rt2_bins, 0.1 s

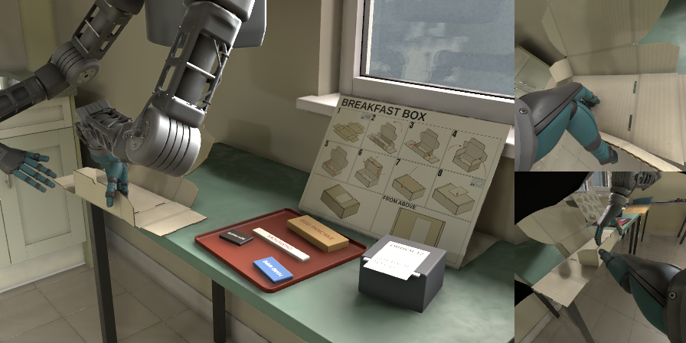R 331 -348 839, -56 -25 -79, -41 91 -1, 28, tips 56 104 74, 27 144 97, 4 150 106, -18 144 97. L 183 -96 831, 14 20 -97, 52 82 24, 96, tips 15 9 122, 21 -104 125, 4 -107 125, -13 -107 122. Base. Camera 507 1123 1330, -48 -81 -33, -86 51 0

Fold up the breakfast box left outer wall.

0 127 131 127 125 134 127 181 128 128 128 128 128 128 128 128 128 128 128 128 128 128 128 128 128 128 0 128 128 128 128 128 128 128 128 128 128 128 128 128 128 128
